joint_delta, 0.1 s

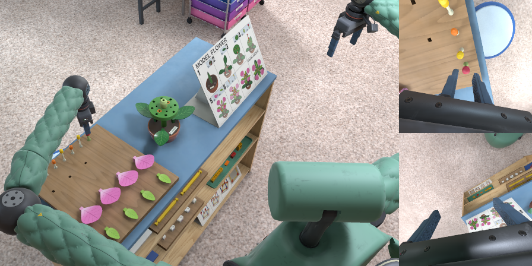R joints 38 102 -12 112 -70 110 -160, 494 -651 429, 0 0 -100, 0 100 0, 110. L joints 91 30 -96 76 92 -84 -55, 939 142 95, 0 0 -100, 98 -19 0, 30. Torso joints 616. Camera -77 450 1293, 48 -42 -77, -60 -80 5

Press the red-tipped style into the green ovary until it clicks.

R500500499501500500500500 L496500500500497504500500
